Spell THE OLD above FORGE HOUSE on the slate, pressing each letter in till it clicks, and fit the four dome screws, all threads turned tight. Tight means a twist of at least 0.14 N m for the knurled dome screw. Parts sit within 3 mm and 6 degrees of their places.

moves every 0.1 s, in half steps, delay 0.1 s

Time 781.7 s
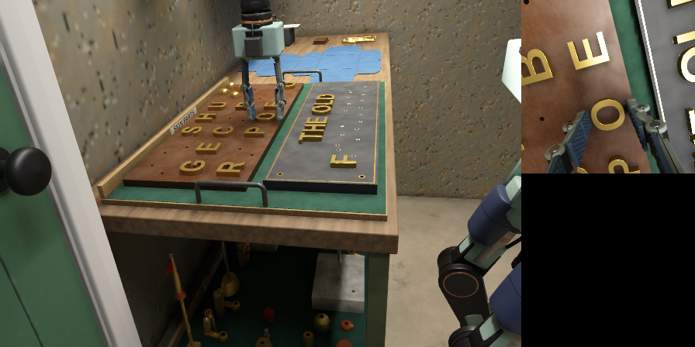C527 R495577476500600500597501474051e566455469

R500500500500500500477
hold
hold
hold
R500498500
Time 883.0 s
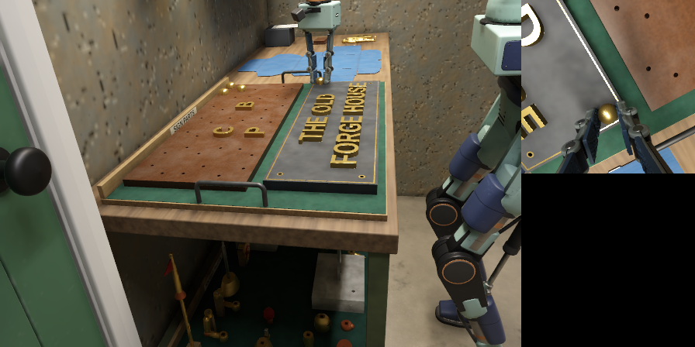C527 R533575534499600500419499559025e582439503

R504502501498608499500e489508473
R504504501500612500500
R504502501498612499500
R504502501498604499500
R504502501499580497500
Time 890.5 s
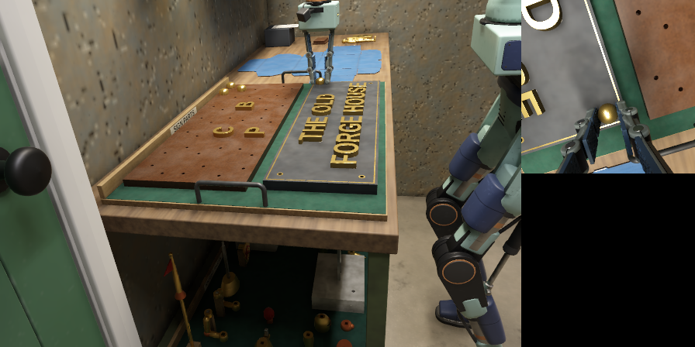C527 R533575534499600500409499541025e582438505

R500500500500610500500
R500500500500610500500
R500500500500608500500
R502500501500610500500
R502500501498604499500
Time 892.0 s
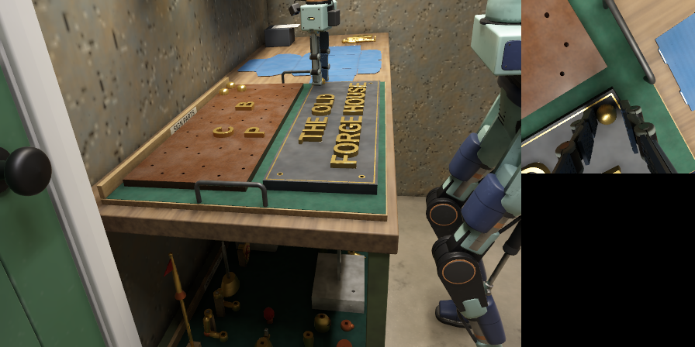C527 R533575535499600501551500586034e576443489

R501500498500482500500
R500500500500464500500
R500500500500434500500
R500500500500404500500
R500500500500392500500e518484545
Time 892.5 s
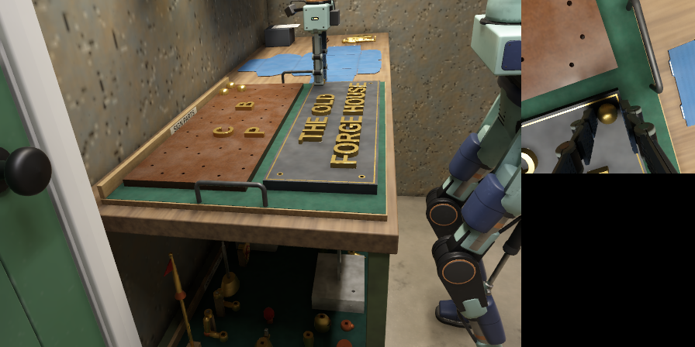C527 R533575534499600501524500597034e577442491

R500500500500390500500
R500498500500390500500
R500500500500390500500
R500500500500390500500
R500500500500392500500
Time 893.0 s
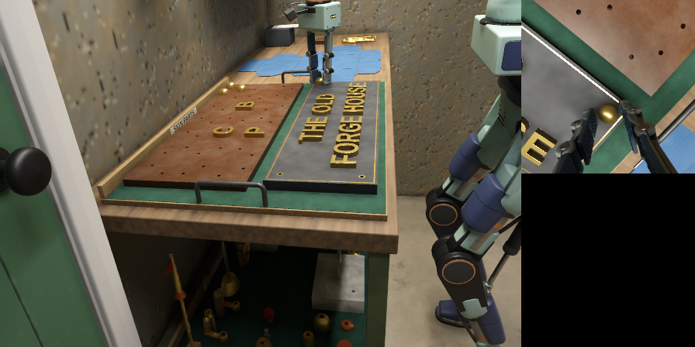C527 R533575534499600500429499570034e581439502

R500500500500390500500
R500500500500390500500
R500500500500388500500
R500500500500388500500
R500500500500390500500
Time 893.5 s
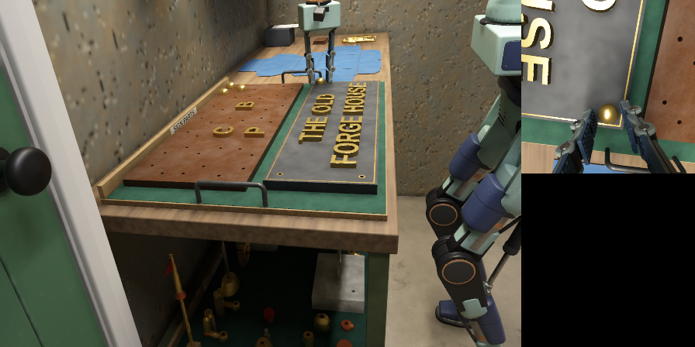C527 R533576534499600500403499475034e585438511

R500500500500392500500
R500500500500392500500
R500500500500390500500
R500500500502390501500
R500500500502390501500
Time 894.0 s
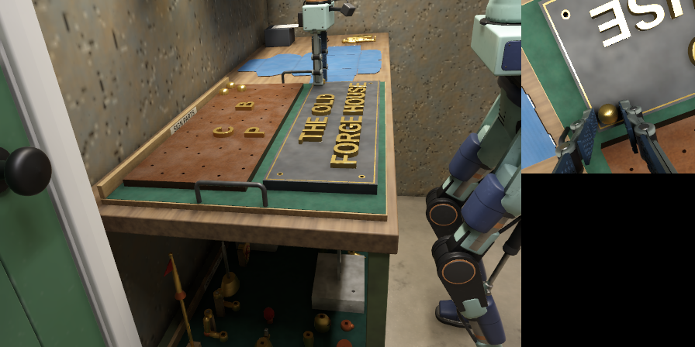C527 R533576534499600500473500404034e588438520

R500500500500388500500
R500500500500392500500
R500500500500392500500
R500500500500390500500
R500500500500388500500e516512544
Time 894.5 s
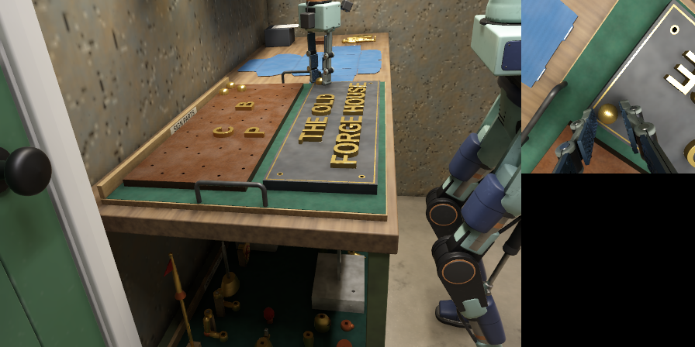C527 R533576534499600500561501421034e591439529

R502500501502388501500
R500500500502390501500
R500500500500390500500
R500502500500390500500
R500500500502392501500
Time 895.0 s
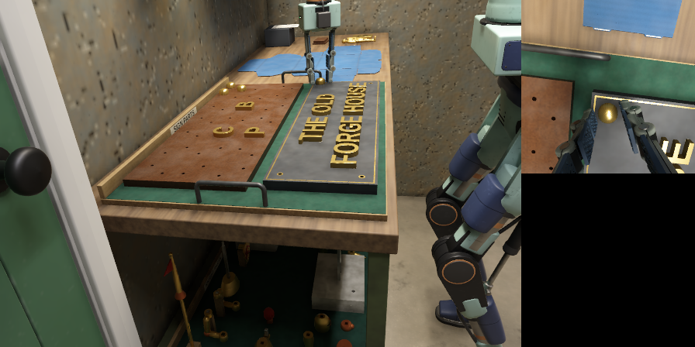C527 R533575534499600500599501513034e595443540

R500500500502392501500
R500500500500394500500
R499500502500418500500
R500500500500452500482
R501500498500492500500
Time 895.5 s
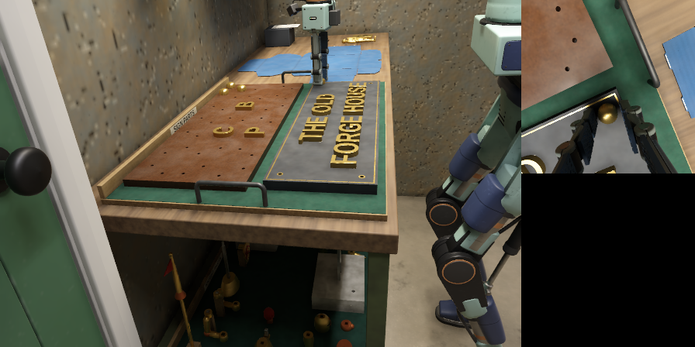C527 R533576534499600500538500593034e598448549

R500502500500530500500
R500502500500568500500
R500502500498596499500
R500502500498608499500
R500502500500610500500e489482466
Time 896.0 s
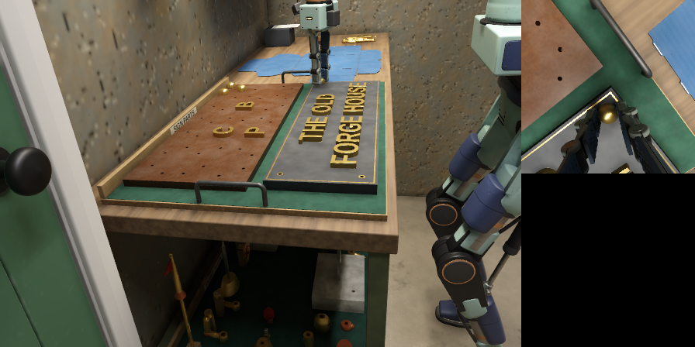C527 R533576534499600500569501572025e597446545

R500502500500610500500
R500502500498610499500
R500502500498610499500
R500502500500612500500
R500502500500610500500
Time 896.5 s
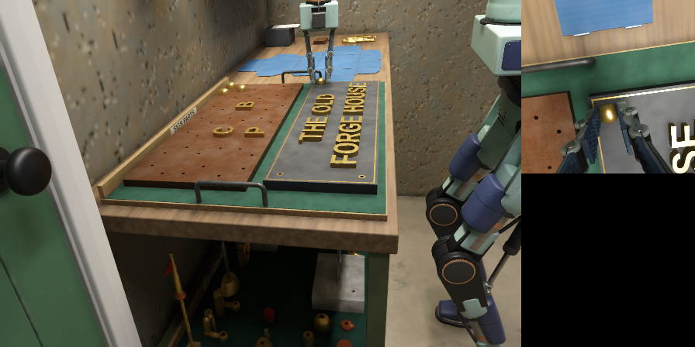C527 R533576534499600500599501487025e593441536

R500502500498612499500
R500502500498612499500
R500502500500610500500
R500502500498608499500
R500502500498610499500
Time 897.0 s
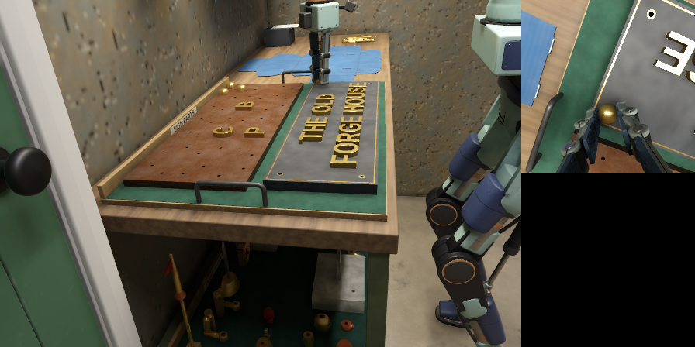C527 R533575534499600501529501404025e590439525

R500502500498610499500
R500502500498610499500
R500502500498612499500
R500502500497612501500
R500502500497610501500
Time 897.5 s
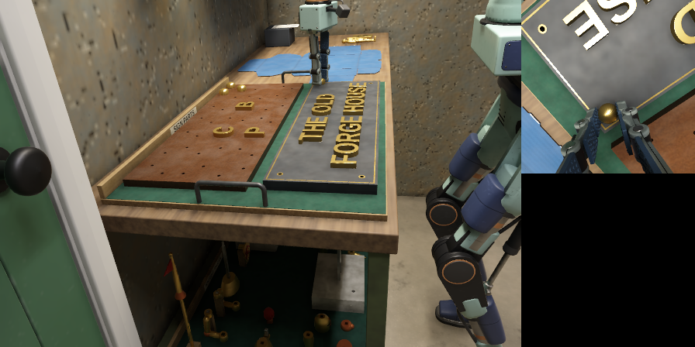C527 R533575534499600501432500426025e586438516

R500502500497612501500
R500502500499612502500
R500500500499612502500
R500500500499612502500e490502473
R500500500500612500500
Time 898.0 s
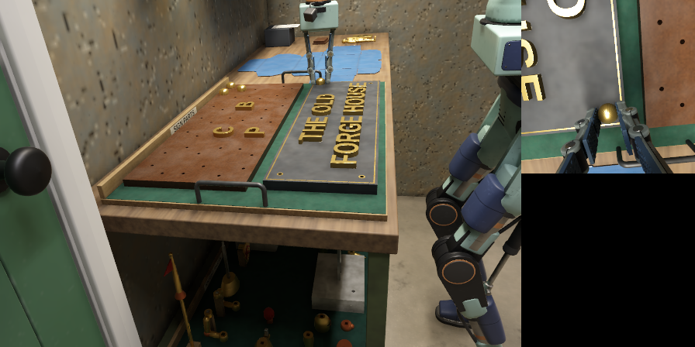C527 R533575534499600500401499510025e583438507

R500500500500608500500
R500500500500610500500
R500500500500610500500
R500500500500610500500
R500500500500610500500
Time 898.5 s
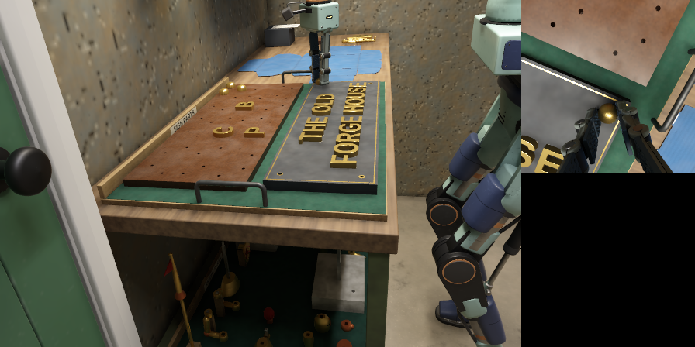C527 R533575534499600500469499595025e579440497

R500500500500608500500
R500500500500582500500
R500500500499550502500
R500500500499522502500
R500500500500508500500
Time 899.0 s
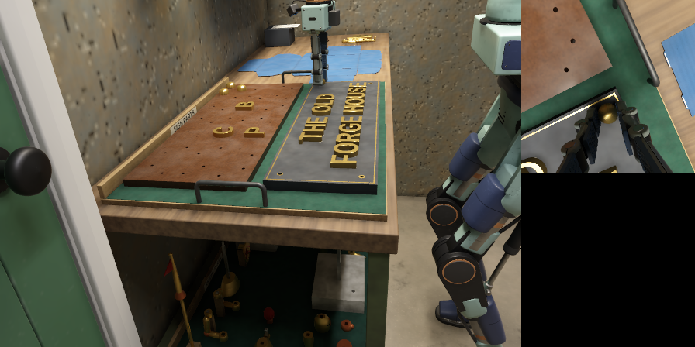C527 R533576534499600501548500588025e576443489

hold
hold
R500500500500498500510
R500500500500500500509
hold
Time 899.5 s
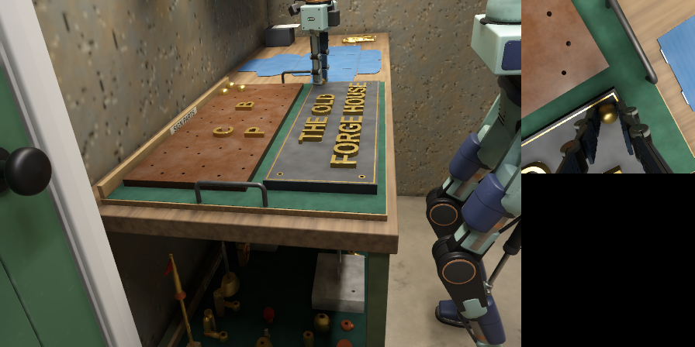C527 R533575534499600501550500586026e576443489

hold
R500500500500496500500
R500500500500482500500
R500500500500464500500
R500500500500434500500
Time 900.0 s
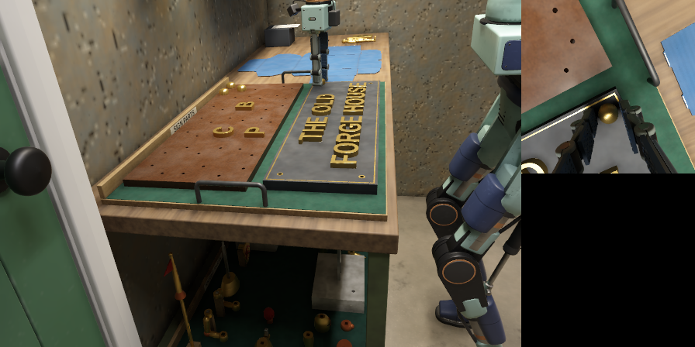C527 R533576534499600501542500591034e576443489

R500500500500406500500
R499498502500392500500
R500500500500390500500
R500500500500388500500
R500500500500390500500
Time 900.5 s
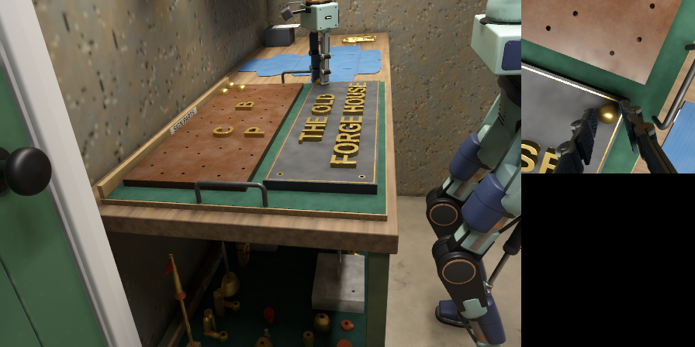C527 R533576534499600500455499589034e579440498

R500500500500388500500e517492542
R500500500500388500500
R500500500500390500500
R500500500500392500500
R500500500502390501500
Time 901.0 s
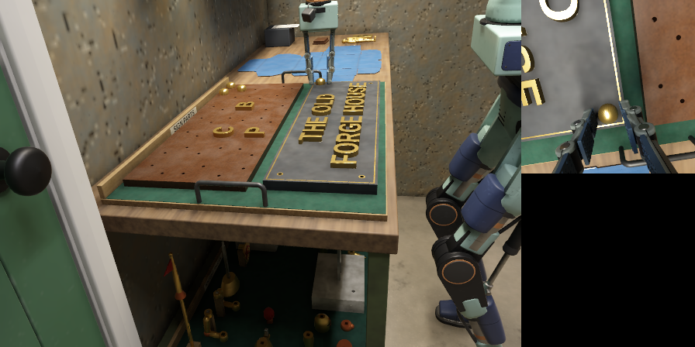C527 R533576534499600500401499516034e583438508

R500500500500390500500
R500500500500392500500
R500500500500392500500
R500500500500390500500
R500500500500388500500
